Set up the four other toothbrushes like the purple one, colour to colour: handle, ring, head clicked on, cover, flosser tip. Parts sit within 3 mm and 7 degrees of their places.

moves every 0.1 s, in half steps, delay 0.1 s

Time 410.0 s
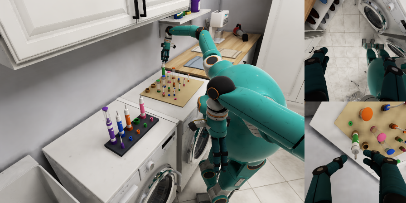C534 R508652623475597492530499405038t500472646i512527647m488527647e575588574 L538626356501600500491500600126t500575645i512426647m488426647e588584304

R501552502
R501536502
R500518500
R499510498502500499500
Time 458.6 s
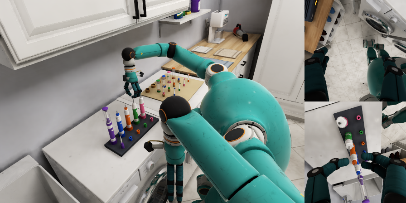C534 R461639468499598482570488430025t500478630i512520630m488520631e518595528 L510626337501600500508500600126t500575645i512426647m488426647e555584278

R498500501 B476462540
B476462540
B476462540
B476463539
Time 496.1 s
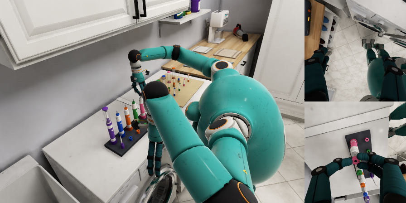C534 R468648485503600496570495429009t500486630i512511630m488511630e526603533 L494626355501600499526500596126t500575645i512426647m488426647e522584288

R500528500
R500524500
R501516502
R500508500
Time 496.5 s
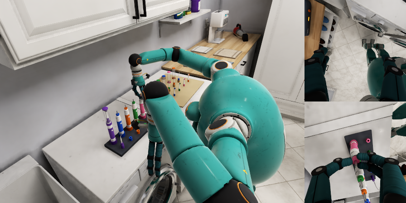C534 R468652485503600496570495429009t500486630i512511630m488511630e526605533 L494626355501600499526500596126t500575645i512426647m488426647e522584288

R500504500
hold
hold
R500502500t500501499i500499499m500498499
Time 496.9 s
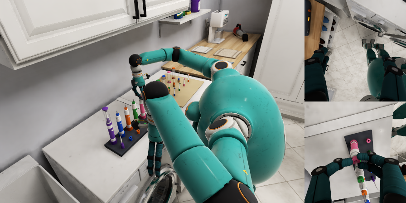C534 R468653485503600496570495429008t500486629i512511630m488511630e526605534 L494626355501600499526500596126t500575645i512426647m488426647e522584288

R500500500t500500501i500499500m500499500
Rt500498500i500502500m500502500
Rt500497500i500503500m500503500
Rt500495501i500504500m500504500
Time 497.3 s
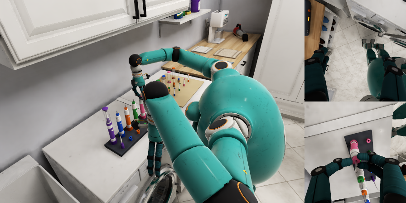C534 R468653485503600496570495429011t500484629i512513630m488513631e526605534 L494626355501600499526500596126t500575645i512426647m488426647e522584288

R500498500t500493500i500507500m500508500
R500488500t500496500i500506500
R500476500
R501462502
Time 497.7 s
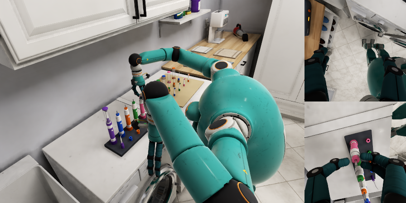C534 R468651485503600496570495429023t500479630i512519630m488520631e526605533 L494626355501600499526500596126t500575645i512426647m488426647e522584288

R503454503i500501500
R512460508
R521478516
R524498527
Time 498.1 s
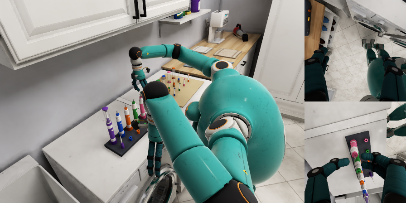C534 R471642487503600496570495429024t500479630i512520630m488521631e528600535 L494626355501600499526500596126t500575645i512426647m488426647e522584288

R524512532
R517514525
R510510515
hold
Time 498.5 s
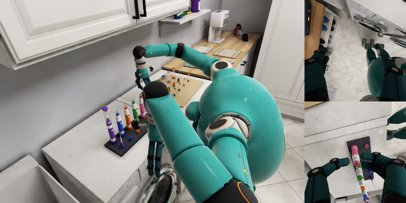C534 R475645493503600496570495429025t500479630i512520630m488521631e533601539 L494626355501600499526500596126t500575645i512426647m488426647e523584288

R501502502
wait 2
Rt500498502i500502502m500502502
Rt500490510i500513511m500513511
Rt500468517i500533517m500532517
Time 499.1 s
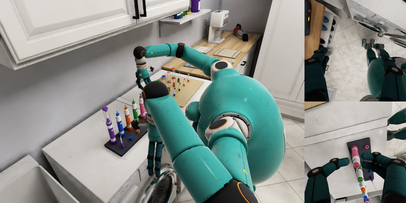C534 R475645493503600496570495429032t500476633i512524635m488525635e534601539 L494626355501600499526500596126t500575645i512426647m488426647e522584288

Rt500457514i500541514m500540514
Rt500460505i500535505m500535505
hold
Rt500489498i500512498m500512498
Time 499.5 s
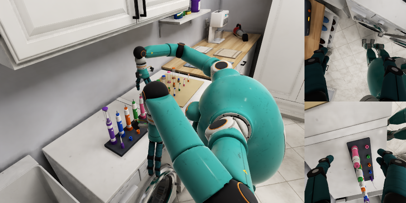C534 R475645493503600496570495429121t500429647i512567648m488567648e534601539 L494626355501600499526500596126t500575645i512426647m488426647e522584288

Rt500496499
hold
hold
R508500509t500509500i500491500m500492500
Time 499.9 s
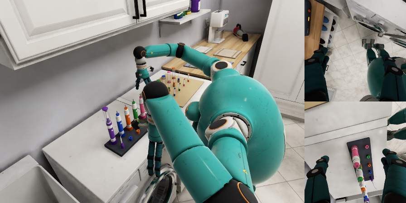C534 R475645493503600496570495429126t500425646i512573647m488574647e534601539 L494626355501600499526500596126t500575645i512426647m488426647e522584288

R518502522t500512500i500488500m500488500
R530504534t500511500i500489500m500489500
R538504544t500508499i500490499m500490499
R542504548t500506500i500489500m500490500
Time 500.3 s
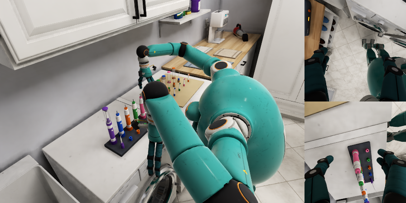C534 R481645500503600496570495429104t500439646i512559647m488560647e541601544 L494626355501600499526500596126t500575645i512426647m488426647e523584288

R542504548498502501500t500506500i500489500m500489500
R542506548498502504500t500506500i500488500m500489500
R542506548498502504500t500507500i500488500m500489500
R543504550498502504500t500508500i500488500m500489500
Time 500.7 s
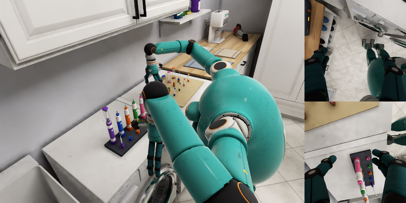C534 R490647511501600494569495428082t500446646i512545647m488546647e556600550 L494626355501600499526500596126t500575645i512426647m488426647e523584288

R542504548498504504500t500508500i500488500m500489500
R542504548497504505500t500509500i500488500m500488500
R542504548496504508500t500509500i500488500m500488500
R543504550496506508500t500509500i500488500m500488500
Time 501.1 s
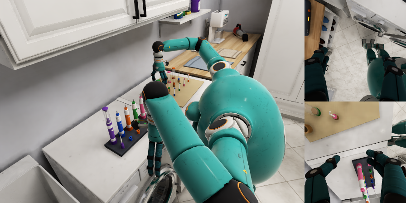C534 R499648522496600491567497426058t500457646i512531647m488533647e573597552 L494626355501600499526500596126t500575645i512426647m488426647e523584288

R543502550495506509500t500511500i500495500m500494500
R543502550496506511500t500512500i500495500m500494500
R543502550496506511500t500512500
R543502550496506508500t500502499m500497499
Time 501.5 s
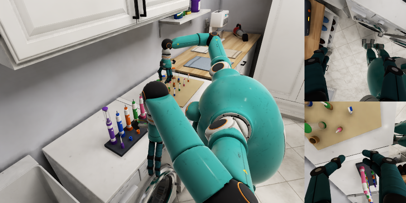C534 R509649533487598488564499423037t500470646i512523647m488524647e591590550 L494626355501600499526500596126t500575645i512426647m488426647e523584288

R544502552498504507500t500504499i500495499m500494499
R543504550498504507500i500499500m500499500
R542506551t500506499i500498499m500497499
R542508551498502504500t500502500i500502500m500502500e539488481
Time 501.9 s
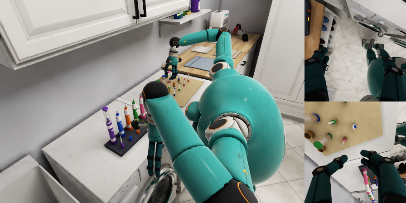C534 R518650544483597486562499421029t500474645i512521646m488521646e603583545 L494626355501600499526500596126t500575645i512426647m488426647e523584288

R542510548i500501500m500499500
R541512547t500501501i500502501m500502501
R540514550501502502500
R541520547i500501500
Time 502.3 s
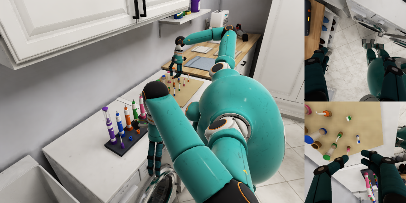C534 R527652554480597485561500421029t500476646i512522647m488522647e609581541 L494626355501600499526500596126t500575645i512426647m488426647e523584288

R539524545
R535530544
R530536537
R519540523
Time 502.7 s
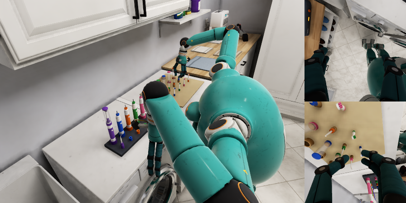C534 R535659564480597485561500420029t500476646i512522647m488522647e611580540 L494626355501600499526500596126t500575645i512426647m488426647e523584288

R510538512502500499500
R504526505
R500512500
R499506498
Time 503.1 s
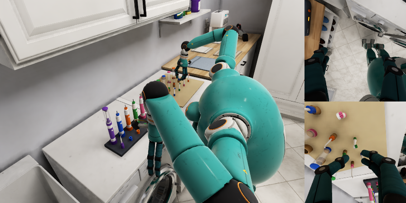C534 R536665565481597485561500420029t500476646i512523647m488522647e610581541 L494626355501600499526500596126t500575645i512426647m488426647e523584288

R500504500
R500504500
hold
hold
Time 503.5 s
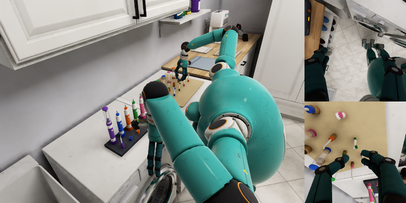C534 R536666565481597485561500420029t500476646i512523647m488522647e610581541 L494626355501600499526500596126t500575645i512426647m488426647e523584288

hold
R495496491
R489494480
R481488467
R469482453
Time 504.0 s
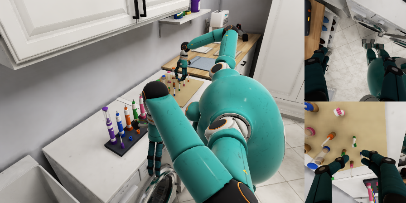C534 R535665563481597485561500420029t500476646i512523647m488522647e610581541 L494626355501600499526500596126t500575645i512426647m488426647e523584288

R464488446
R463498445
R468510457
R478522469498500501500
